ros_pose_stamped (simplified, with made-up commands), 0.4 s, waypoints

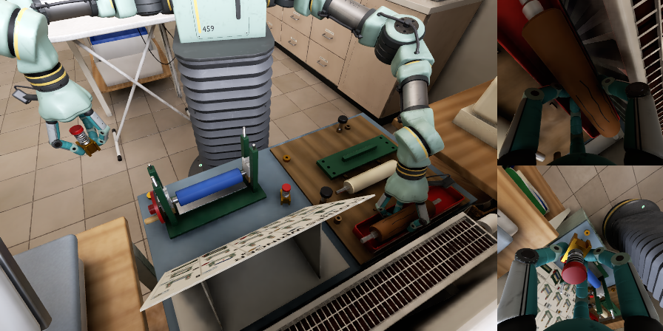R 476 -330 979, 0 0 -100, -70 71 0, 20, tips 0 -28 146, 9 9 142, -8 9 142. L 655 406 761, 28 9 -96, 91 30 29, 33, tips 0 35 146, 10 -16 141, -10 -16 141. Base. Camera 938 -23 1369, -66 7 -75, 13 99 -2
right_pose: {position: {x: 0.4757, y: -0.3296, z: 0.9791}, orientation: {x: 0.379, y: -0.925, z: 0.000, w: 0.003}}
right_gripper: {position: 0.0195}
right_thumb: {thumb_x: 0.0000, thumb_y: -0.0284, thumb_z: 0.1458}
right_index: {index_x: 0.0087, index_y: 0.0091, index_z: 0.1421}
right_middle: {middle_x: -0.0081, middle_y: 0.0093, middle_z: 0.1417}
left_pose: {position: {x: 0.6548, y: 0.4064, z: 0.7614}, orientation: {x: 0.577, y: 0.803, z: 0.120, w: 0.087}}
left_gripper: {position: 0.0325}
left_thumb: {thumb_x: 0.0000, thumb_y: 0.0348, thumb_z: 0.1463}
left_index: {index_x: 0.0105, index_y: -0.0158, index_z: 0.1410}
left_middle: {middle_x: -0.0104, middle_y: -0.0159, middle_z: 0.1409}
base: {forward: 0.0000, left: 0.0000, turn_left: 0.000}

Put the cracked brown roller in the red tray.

right_pose: {position: {x: 0.4754, y: -0.3297, z: 0.9800}, orientation: {x: 0.379, y: -0.925, z: 0.000, w: 0.002}}
right_gripper: {position: 0.0046}
right_thumb: {thumb_x: 0.0000, thumb_y: 0.0023, thumb_z: 0.1289}
right_index: {index_x: 0.0117, index_y: -0.0100, index_z: 0.1378}
right_middle: {middle_x: -0.0110, middle_y: -0.0108, middle_z: 0.1366}
left_pose: {position: {x: 0.6563, y: 0.4069, z: 0.7617}, orientation: {x: 0.577, y: 0.803, z: 0.121, w: 0.087}}
left_gripper: {position: 0.0531}
left_thumb: {thumb_x: 0.0000, thumb_y: 0.0379, thumb_z: 0.1462}
left_index: {index_x: 0.0293, index_y: -0.0229, index_z: 0.1461}
left_middle: {middle_x: -0.0294, middle_y: -0.0229, middle_z: 0.1460}
